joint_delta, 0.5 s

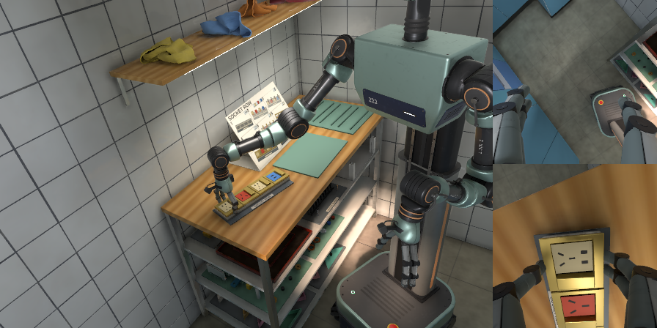R joints 31 20 54 17 -86 75, 555 -414 43, 1 -1 -100, 7 -100 1, 79, tips 0 -49 144, 12 46 146, -12 47 146. L joints -12 5 135 4 -105 72, 381 251 169, 30 0 -95, -35 -93 -11, 126, tips 0 75 145, 12 -74 147, -12 -74 147. Torso joints 837. Base. Camera 980 675 1011, -37 -74 -56, -84 53 -15

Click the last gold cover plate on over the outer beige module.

R494501514503486504485t500553483i500457489m500456489 L502498501499496499500 T499 B500500500
